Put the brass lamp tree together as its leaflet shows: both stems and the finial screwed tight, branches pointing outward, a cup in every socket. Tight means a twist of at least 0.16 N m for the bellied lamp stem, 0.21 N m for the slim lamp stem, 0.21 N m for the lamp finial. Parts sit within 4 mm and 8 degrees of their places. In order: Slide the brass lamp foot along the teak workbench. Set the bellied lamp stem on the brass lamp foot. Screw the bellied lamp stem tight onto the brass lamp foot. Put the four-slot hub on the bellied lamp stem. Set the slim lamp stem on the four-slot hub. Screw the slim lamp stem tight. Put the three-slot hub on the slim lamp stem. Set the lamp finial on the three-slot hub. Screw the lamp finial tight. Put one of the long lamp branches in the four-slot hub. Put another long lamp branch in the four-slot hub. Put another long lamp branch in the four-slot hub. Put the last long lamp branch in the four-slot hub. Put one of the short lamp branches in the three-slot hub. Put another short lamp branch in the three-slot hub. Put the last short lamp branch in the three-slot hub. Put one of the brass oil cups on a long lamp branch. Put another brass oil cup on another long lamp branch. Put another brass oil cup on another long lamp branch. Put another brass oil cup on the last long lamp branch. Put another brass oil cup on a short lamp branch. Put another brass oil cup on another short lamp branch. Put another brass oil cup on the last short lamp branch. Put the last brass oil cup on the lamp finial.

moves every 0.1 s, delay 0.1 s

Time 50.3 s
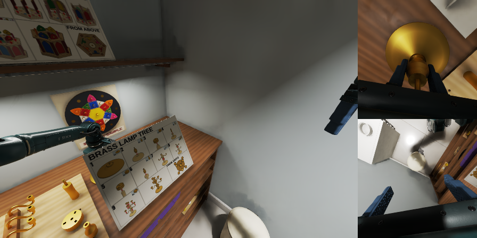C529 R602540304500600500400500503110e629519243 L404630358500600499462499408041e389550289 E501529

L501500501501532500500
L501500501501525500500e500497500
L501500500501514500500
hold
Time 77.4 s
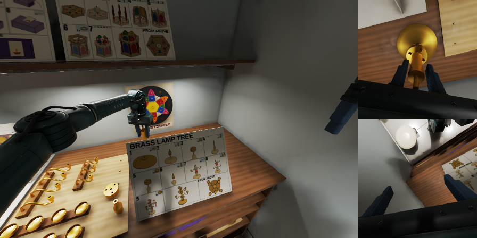C529 R602540304500600500400500503110e629519243 L454600377500600500402500517037e424542309 E501529

L500500500500453500500
L500499500500442500500e501495500
L501499499500440499500
L501500500500440499500
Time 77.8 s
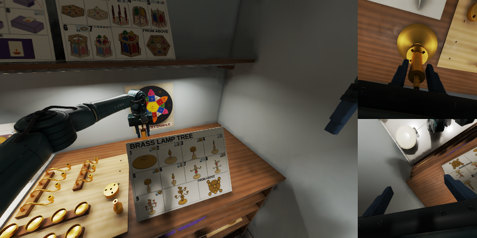C529 R602540304500600500400500503110e629519243 L454600377499600500407499463037e424542309 E501529

L500501500500439499500
L500500500499440500500
L500500500499439500500
L501500500500440499500
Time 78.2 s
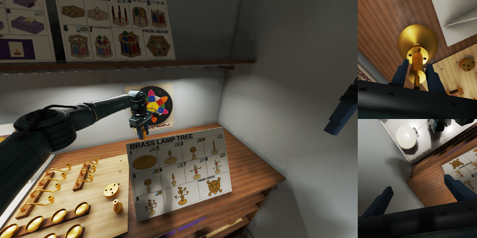C529 R602540304500600500400500503110e629519243 L455601377499600500468500405037e425541309 E501529

L500500500500440499500
L499500500500440500500
L500500501500439500500
L501500501500440500500
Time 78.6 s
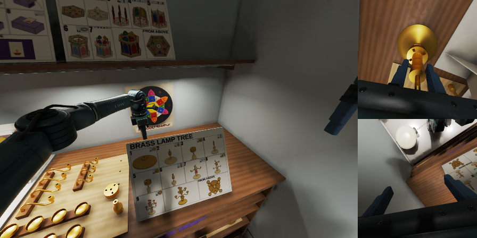C529 R602540304500600500400500503110e629519243 L455601377500600499552500415037e425541309 E501529

L500500500500440499500
L500500500500439499500
L499500500500439499500
L500500500499440500500e502494499
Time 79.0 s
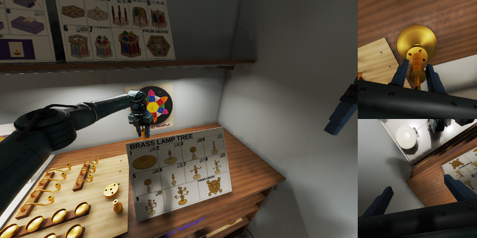C529 R602540304500600500400500503110e629519243 L455601377500600500599500486037e424541309 E501529

L500500500499440500500
L500499501500440500500
L500500500500440499500
L499500500500440499500
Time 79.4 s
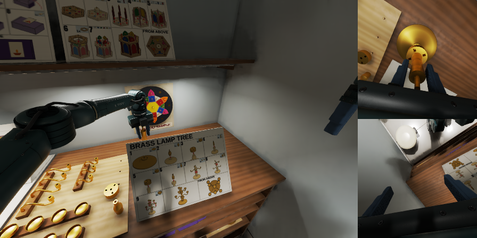C529 R602540304500600500400500503110e629519243 L455601378500600500575500566037e425539309 E501529

L499500500500439500500
L500500500499439500500
L500500499499439499500
L500500499500439499500
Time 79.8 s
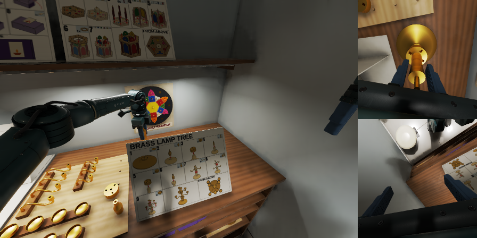C529 R602540304500600500400500503110e629519243 L454601378500600500486500599037e425538309 E501529

L500500500500444500500
L500500500500464500500
L500500500500486500463
hold
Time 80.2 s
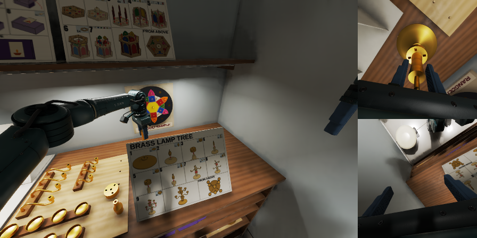C529 R602540304500600500400500503110e629519243 L455601377500600501431499572037e425538308 E501529

L500500500500500500500
L500500500
L499500500500504500500
L499500501500524500500
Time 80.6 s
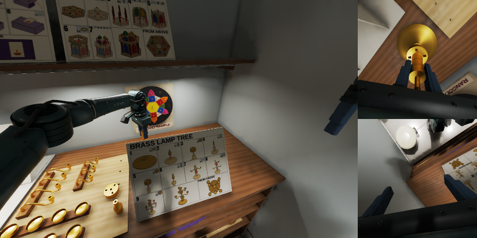C529 R602540304500600500400500503110e629519243 L455601377500600501429499570027e425538308 E501529

L500500501500547500500
L500500501500559500500
L500500501500561501500
L500500501501560501500
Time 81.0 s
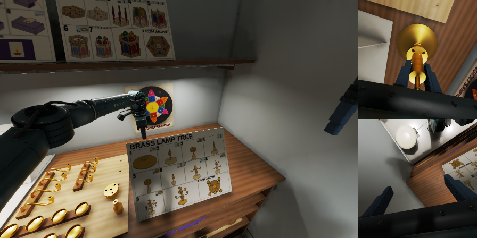C529 R602540304500600500400500503110e629519243 L455601377501600500477500597027e425539309 E501529

L500500501501561501500
L500500501501561500500
L500500500501560500500
L500500500501561500500
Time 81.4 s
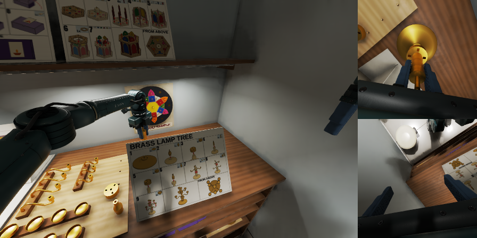C529 R602540304500600500400500503110e629519243 L455601377500600500560500580027e425540309 E501529

L500500500501561500500
L500500500501561500500
L500500500501561500500
L500500500501560500500
